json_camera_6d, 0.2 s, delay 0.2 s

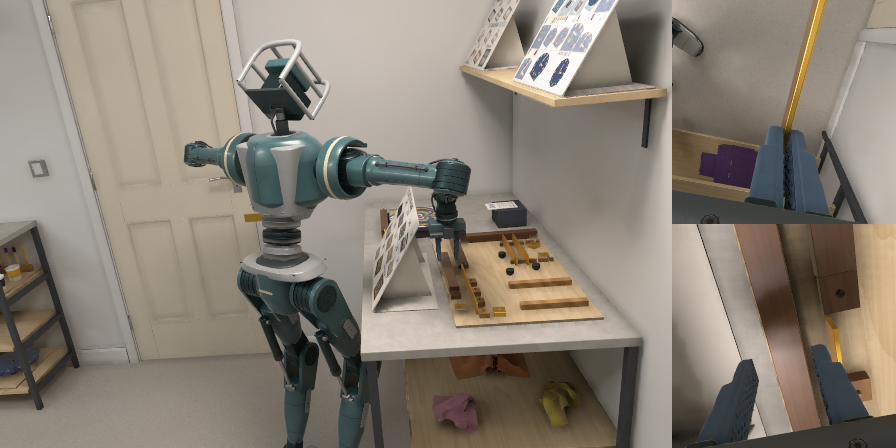R 357 103 1691, 10 94 34, 99 -7 -9, 42. L -261 -57 2244, 10 94 33, 5 -34 94, 4. Base. Camera 770, -11 -94 -33
{"right": {"position": [0.357, 0.103, 1.691], "rotation": [0.062, -0.344, 0.937, 0.993, -0.070, -0.092], "gripper": 0.042}, "left": {"position": [-0.261, -0.057, 2.244], "rotation": [-0.993, 0.078, 0.086, 0.054, -0.341, 0.938], "gripper": 0.004}, "base": [0.000, 0.000, 0.000]}

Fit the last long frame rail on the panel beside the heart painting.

{"right": {"position": [0.357, 0.103, 1.692], "rotation": [0.063, -0.340, 0.938, 0.993, -0.070, -0.092], "gripper": 0.042}, "left": {"position": [-0.261, -0.056, 2.246], "rotation": [-0.993, 0.080, 0.086, 0.054, -0.338, 0.940], "gripper": 0.000}, "base": [0.002, 0.001, 0.002]}
